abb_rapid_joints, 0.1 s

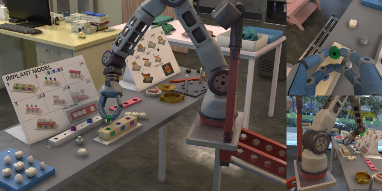R joints -18 25 120 57 49 -37, 698 298 88, -16 62 -77, 98 20 -4, 17, tips 19 -16 147, 18 17 147, -18 5 142, -18 -5 142. Torso joints 369. Base. Camera 82 1785 826, 28 -88 -37, -95 -30 0
MoveAbsJ [-18.0,24.9,120.1,57.4,49.1,-37.2], vmax, fine, tool0;
g_MoveTo 17.3;
Set_thumb [18.6,-15.9,146.6];
Set_index [18.4,17.4,146.8];
Set_middle [-18.4,5.2,142.4];
Set_ring [-18.4,-5.5,142.5];
Set_torso [369.1];
Set_base [0.0,0.0,0.0];

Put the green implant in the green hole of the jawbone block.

MoveAbsJ [-19.4,25.8,116.0,50.1,50.4,-54.4], vmax, fine, tool0;
g_MoveTo 2.8;
Set_thumb [18.5,4.0,137.6];
Set_index [18.4,-12.5,131.8];
Set_middle [-18.4,-10.7,133.5];
Set_ring [-18.4,10.4,133.6];
